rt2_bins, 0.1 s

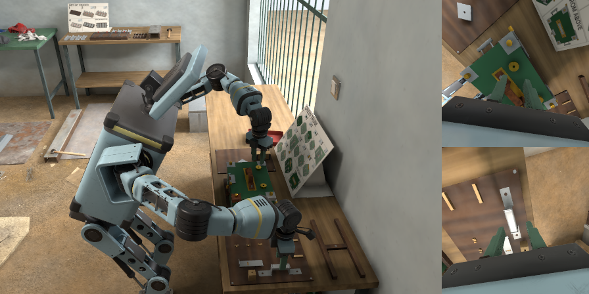R 572 -406 73, -1 0 -100, 6 -100 0, 44. L 535 70 172, 0 0 -100, 71 -71 0, 34. Base. Camera 352 -1317 1089, 1 85 -52, 100 -2 0

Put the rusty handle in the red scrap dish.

0 128 128 128 128 128 128 152 126 125 129 127 128 94 175 128 128 128
